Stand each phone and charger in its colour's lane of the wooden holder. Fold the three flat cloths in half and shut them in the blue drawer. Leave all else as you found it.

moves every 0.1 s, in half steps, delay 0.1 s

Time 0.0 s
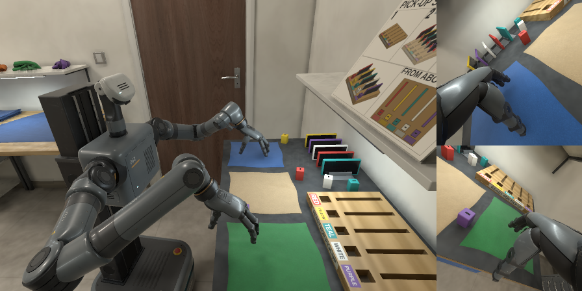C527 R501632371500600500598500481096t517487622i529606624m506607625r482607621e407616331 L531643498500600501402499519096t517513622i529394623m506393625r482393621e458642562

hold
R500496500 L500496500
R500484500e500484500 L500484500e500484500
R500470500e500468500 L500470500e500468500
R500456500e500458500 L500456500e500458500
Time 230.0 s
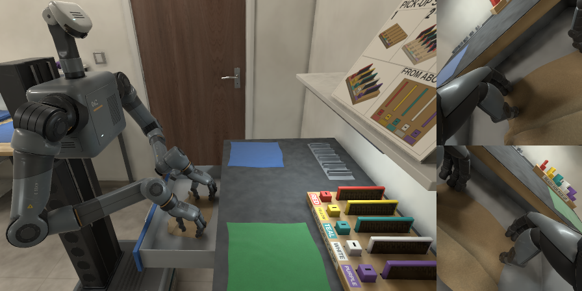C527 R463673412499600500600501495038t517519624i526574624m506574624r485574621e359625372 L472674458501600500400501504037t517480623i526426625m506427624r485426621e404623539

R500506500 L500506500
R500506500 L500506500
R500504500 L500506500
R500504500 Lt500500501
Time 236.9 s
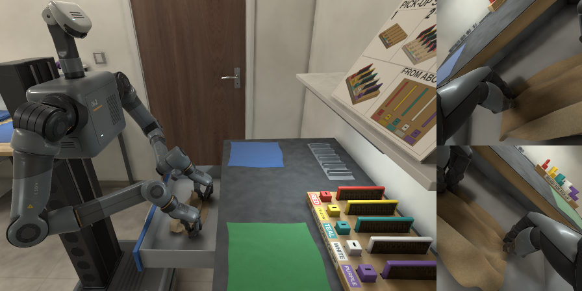C527 R463675413499600500600501496000t517540624i524553625m506553625r487547621e359625372 L472675458498600500400498505000t515464624i524451624m506450625r487452621e404623539

R500506500
L499508502
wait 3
R500498500 L499498502
R501488498 L499490502
R501482498 L500482500
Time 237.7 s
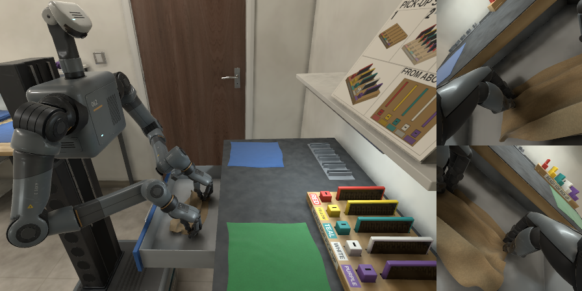C527 R463674413498600500600502496000t517540624i524553625m506553625r487547621e359625372 L472674459497600500400497505000t515464625i524451624m506450625r487452621e404623539

R500478500 L498478499
R502478501 L498476499
R503478499 L497478501
R503478499 L500478500
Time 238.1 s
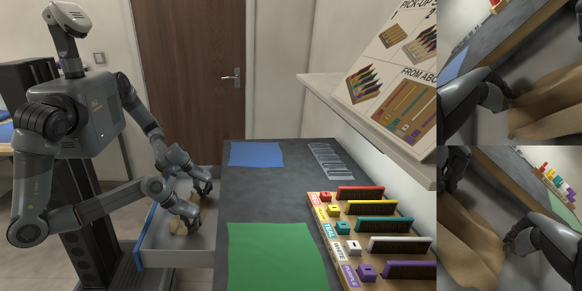C527 R463669412498600500600502496000t517540624i524553625m506553625r487547621e360625372 L471669458497600500400497505000t515464625i524451624m506450626r487452621e405622539

R501478498 L500478500
R500480500 L500478500
R502478501 L497480501
R502480501 L497480501
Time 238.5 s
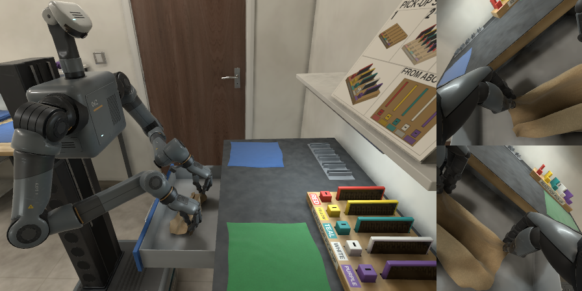C527 R463665412498600500600502496000t517540624i524553625m506553625r487547621e360625371 L471665458497600500400497505000t515464625i524451624m506450626r487452621e405622539

R502484501 L498484499
R500490500 L500490500
hold
L500500500
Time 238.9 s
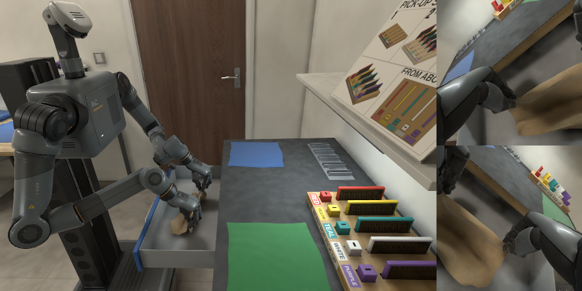C527 R464662412498600500600502496000t517540624i524553625m506553625r487547621e361625371 L471662459497600500400497505000t515464625i524451624m506450626r487452621e405622539

hold
hold
hold
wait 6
R500494500 L500496500e505492503
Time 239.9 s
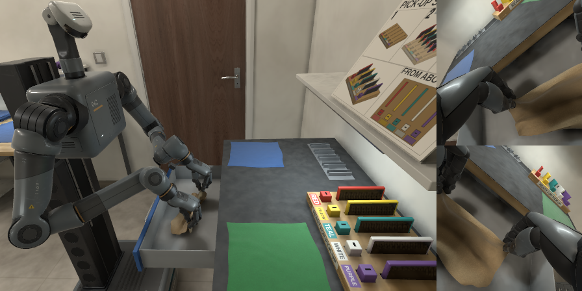C527 R464662412498600500600502496000t517540624i524553625m506553625r487547621e361625371 L471662458497600500400497505000t515464625i524451624m506450626r487452621e405622539

R500484500e501486498 L500484500e505482503
R500472500e501472498 L500470500e502470501
R500460500e502462501 L500460500e500462500
R500448500e502458501 L500450500e501458498
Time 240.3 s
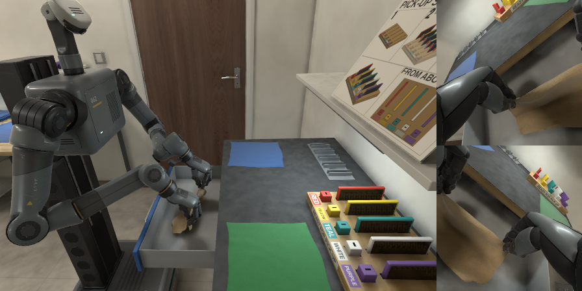C527 R464657412498600500600502496000t517540624i524553625m506553625r487547621e361622371 L471657458497600500400497505000t515464625i524451624m506450626r487452621e406619540

R500448500e503458499 L500448500e501458498
R500456500e501460498 L500456500e500458500
R500460500e500458500 L500460500e500458500
R500458500e500458500 L500458500e500458500
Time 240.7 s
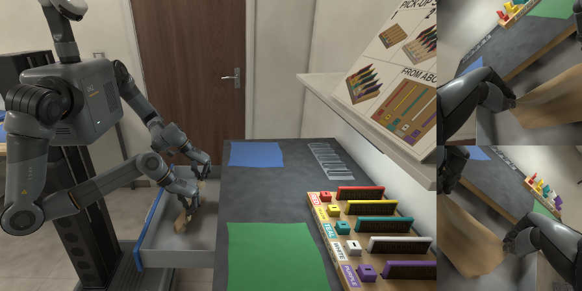C527 R464646412498600500600502496000t517540624i524553625m506553625r487547621e362610371 L471646458497600500400497505000t515464625i524451624m506450626r487452621e406607539

R500458500e500458500 L500456500e500458500
R500458500e500458500 L500458500e500458500
R500460500e500458500 L500460500e500458500
R500460500e500458500 L500460500e500458500
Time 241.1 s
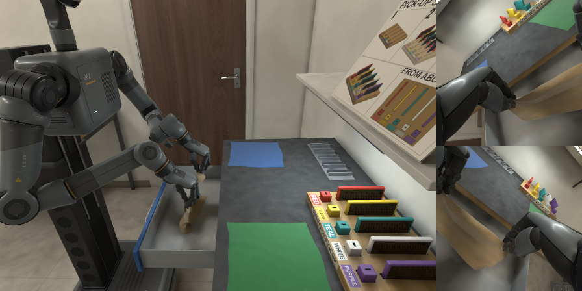C527 R464638412498600500600502496000t517540624i524553625m506553625r487547621e362604371 L471638458497600500400497505000t515464625i524451624m506450626r487452621e406601539

R500460500e500458500 L500460500e500458500
R500458500e499458502 L499460502e500458500
R500464500e497458501 L499464502e500458500
R498476499e497464501 L500476500e498464499
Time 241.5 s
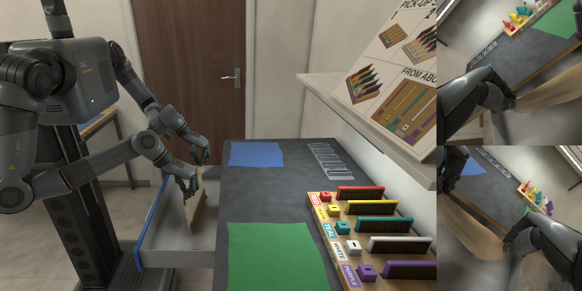C527 R464628412498600500600502496000t517540624i524553625m506553625r487547621e362592371 L471628459497600500400497504000t515464625i524451624m506450626r487452621e406589540

Re497480501
hold
hold
hold
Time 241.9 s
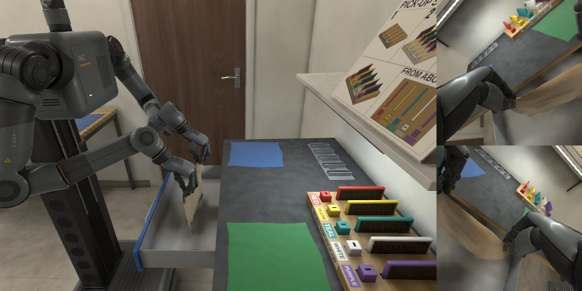C527 R464627412498600500600502496000t517540624i524553625m506553625r487547621e361590371 L471627458497600500400497505000t515464625i524451624m506450626r487452621e406587540

hold
hold
hold
L500498500
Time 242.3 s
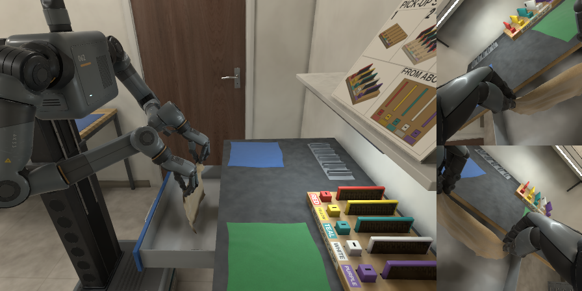C527 R464627412498600500600502496000t517540624i524553625m506553625r487547621e361590371 L471627458497600500400497505000t515464625i524451624m506450626r487452621e406587540

hold
hold
hold
hold
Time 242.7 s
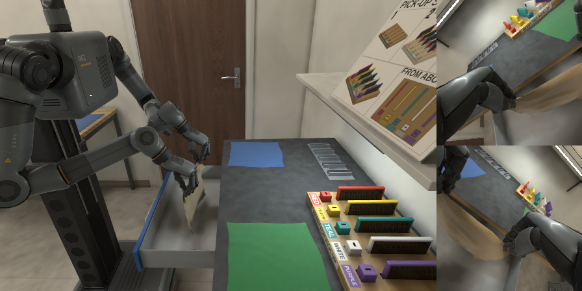C527 R464627412498600500600502496000t517540624i524553625m506553625r487547621e361590371 L471627458497600500400497505000t515464625i524451624m506450626r487452621e406587540

hold
hold
hold
hold
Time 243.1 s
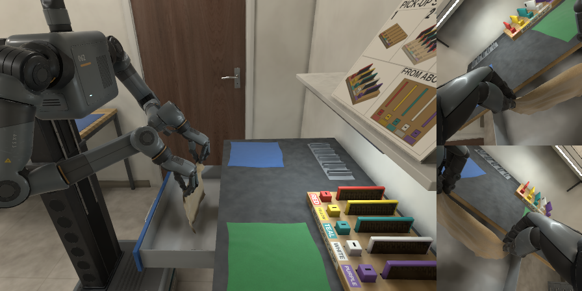C527 R464627412498600500600502496000t517540624i524553625m506553625r487547621e361590371 L471627458497600500400497505000t515464625i524451624m506450626r487452621e406587540

hold
hold
hold
hold
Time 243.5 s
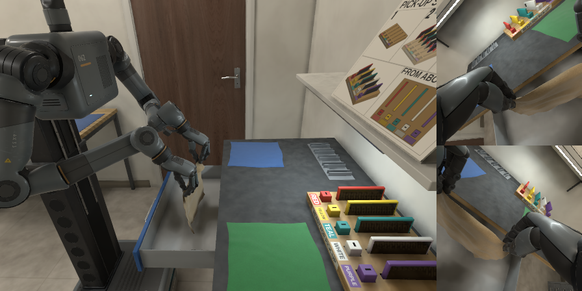C527 R464627412498600500600502496000t517540624i524553625m506553625r487547621e361590371 L471627458497600500400497505000t515464625i524451624m506450626r487452621e406587540

hold
hold
hold
hold
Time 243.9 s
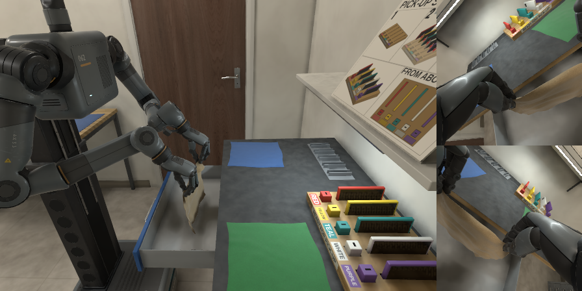C527 R464627412498600500600502496000t517540624i524553625m506553625r487547621e361590371 L471627458497600500400497505000t515464625i524451624m506450626r487452621e406587540

hold
R504494500 L502494501
R510488499 L504488500
R514484499 L507486500
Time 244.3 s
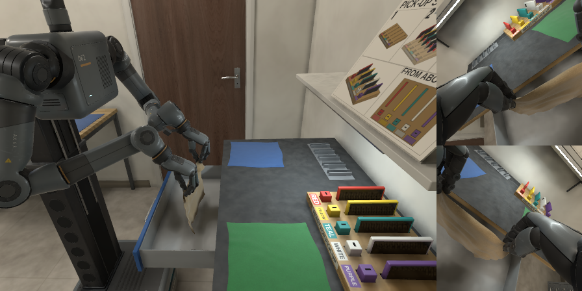C527 R465626412498600500600502496000t517540624i524553625m506553625r487547621e362590371 L471626459497600500400497505000t515464625i524451624m506450626r487452621e406587539

R513484498500502500500 L507486500
R513484498 L506486501
R513486498 L506484501501500498500
R513486498498500499500 L507484500
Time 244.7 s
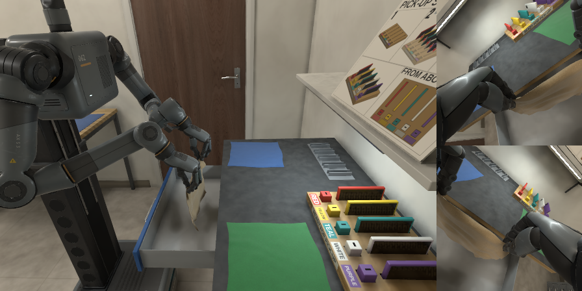C527 R468623412498600500600502495000t517540624i524553625m506553625r487547621e366591371 L473623459498600500400498505000t515464625i524451624m506450626r487452621e408586539

R514488499 L509486501
R514488499 L509488501
R515488497 L511488502
R515488497 L511488502
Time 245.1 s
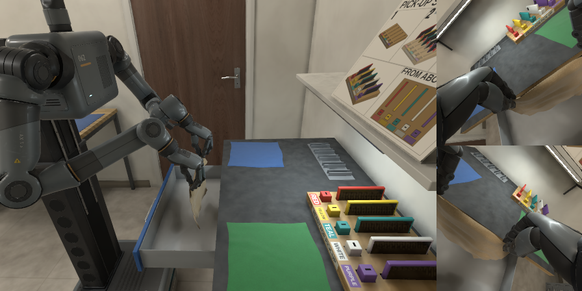C527 R471620411499600500600501495000t517540624i524553625m506553625r487547621e369591372 L475620459498600500400498505000t515464625i524451624m506450626r487452621e409586539

R515490497501500498500 L511490502
R516492496 L511492502
R518492497 L513492501
R518492497 L513492501
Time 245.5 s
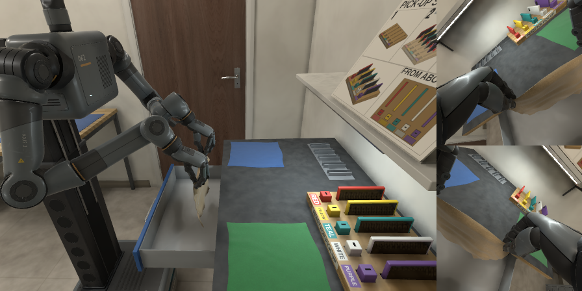C527 R474618411500600500600500495000t517540624i524553625m506553625r487547621e373592372 L478618459498600500400498505000t515464625i524451624m506450626r487452621e411586538

R517492498 L513492501
R517492498 L512492503
R514494496 L511492502
R508496498 L506496501
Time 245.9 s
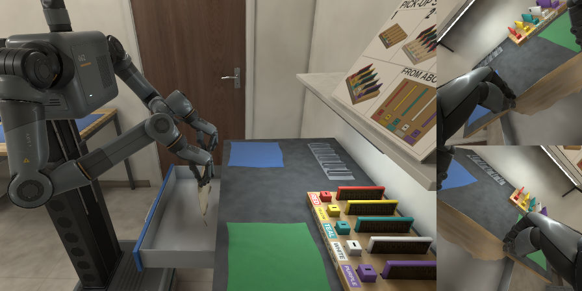C527 R478617410499600500600501495000t517540624i524553625m506553625r487547621e376592372 L480616459498600500400498505000t515464625i524451624m506450626r487452621e413585537

hold
hold
hold
hold
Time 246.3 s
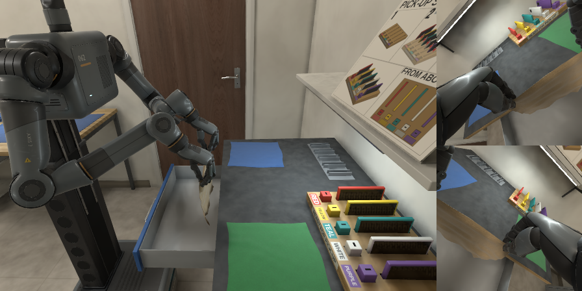C527 R478616410499600500600501495000t517540624i524553625m506553625r487547621e377592372 L481616459498600500400498505000t515464624i524451624m506450626r487452621e413585537

hold
hold
hold
hold
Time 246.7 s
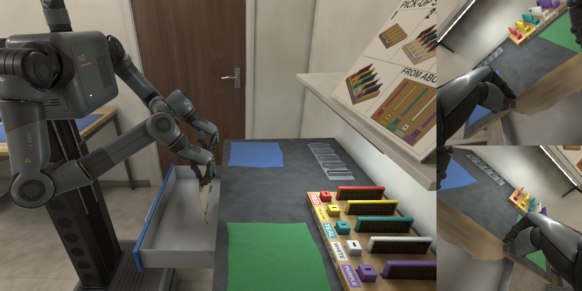C527 R478616410500600500600500495000t517540624i524553625m506553625r487547621e377592372 L481616459498600500400498505000t515464625i524451624m506450626r487452621e413585537

hold
hold
hold
hold
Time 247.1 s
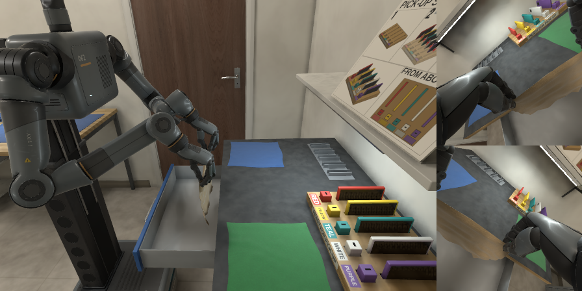C527 R478616410499600500600501495000t517540624i524553625m506553625r487547621e377592372 L481616459498600500400498505000t515464625i524451624m506450626r487452621e413585537

hold
hold
hold
R505510499 L506508501
R511520497 L512518500
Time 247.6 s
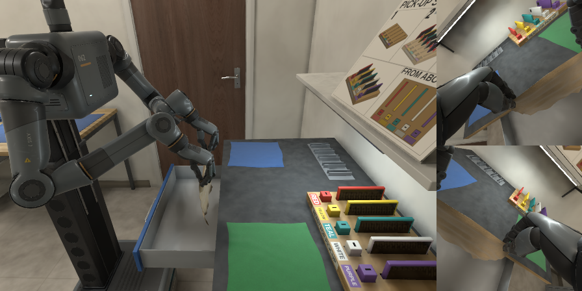C527 R479617410500600500600500495000t517540624i524553625m506553625r487547621e377592372 L481617459498600500400498505000t515464624i524451624m506450626r487452621e413585537

R514524496 L514524499
R513524498 L514524499
R513524498 L513524501
R513524498 L512524503e502496504
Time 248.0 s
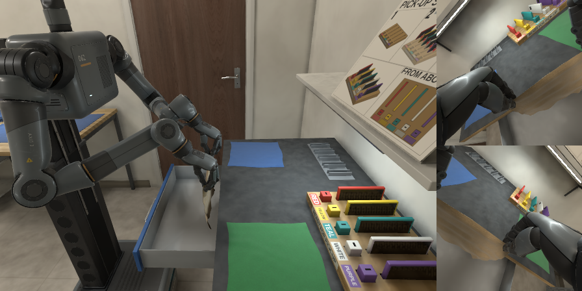C527 R481622410499600500600501495000t517540624i524553625m506553625r487547621e378592373 L484622459498600501400498505000t515464624i524451624m506450626r487452621e413585536

R510526499 L509524501498500499500e502496504
R505528499 L508526502
R501526498 L502528501
R494526499 L495526501
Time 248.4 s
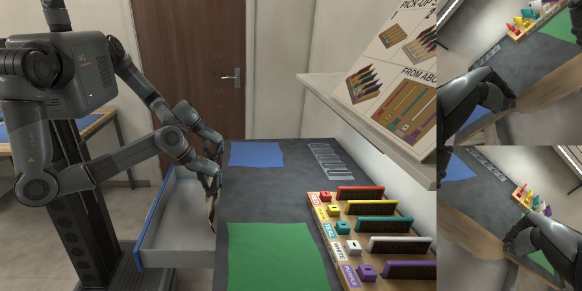C527 R483628410499600500600501495000t517540624i524553625m506553625r487547621e378592373 L485628459498600500400498505000t515464624i524451624m506450626r487452621e413585536

R489524498 L490524501
R486524501 L486524504
R484522500 L485524503
R481520501 L484522504
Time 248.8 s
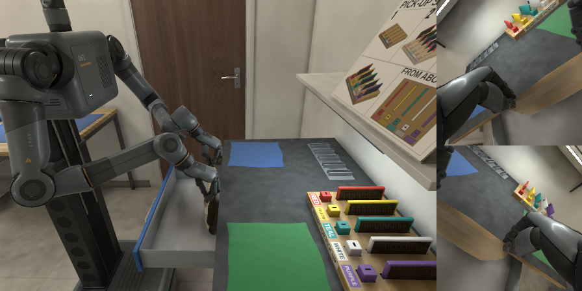C527 R480633410500600500600500495000t517540624i524553625m506553625r487547621e375592374 L483633459498600500400498505000t515464624i524451624m506450626r487452621e410586537

R479520500 L480520502
R479518500e483496493 L480518502
R479518500 L478518501
R479516500 L477518503
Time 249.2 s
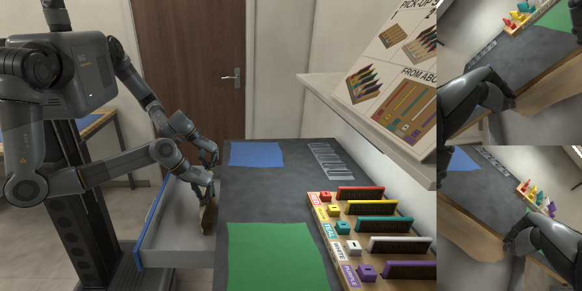C527 R476637410500600500600500495000t517540624i524553625m506553625r487547621e370592373 L478637459498600500400498505000t515464624i524451624m506450626r487452621e407587538

R477516500 L477516503
R477516500 L477516503
R478516499499500502500 L477516503
R478516499 L478516501
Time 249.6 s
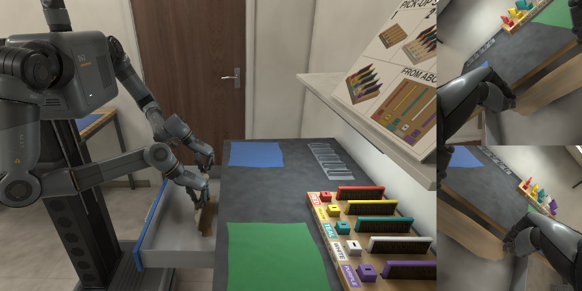C527 R471641410499600500600501495000t517540624i524553625m506553625r487547621e366591373 L474640460498600500400498505000t515464624i524451624m506450626r487452621e404588539

R479516500 L478516501
R479518500 L477518503
R477516500 L477518503e491500508
R477516500 L477516503
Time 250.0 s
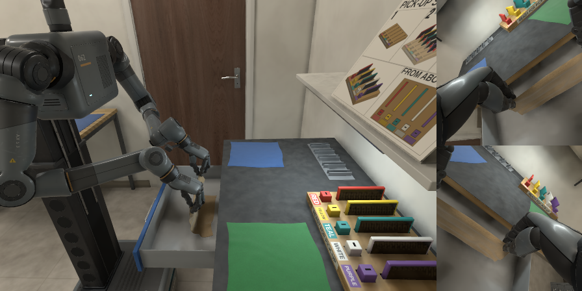C527 R467644411499600500600501495000t517540624i524553625m506553625r487547621e363591373 L470643460498600500400498505000t515464624i524451624m506450626r487452621e401589539

R477516500 L479516504
R478516499 L477516503
R478516499 L477516503
R478514499 L477516503
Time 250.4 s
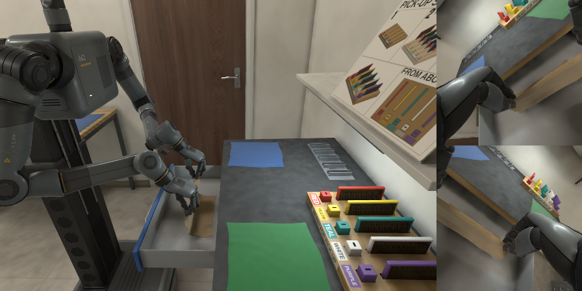C527 R462647411499600500600501495000t517540624i524553625m506553625r487547621e357590374 L464647460498600499400498505000t515464624i524451624m506450626r487452621e398589540

R477514500 L477514503
R477514500 L475514504
R475514499 L475514504
R477512500 L476514502
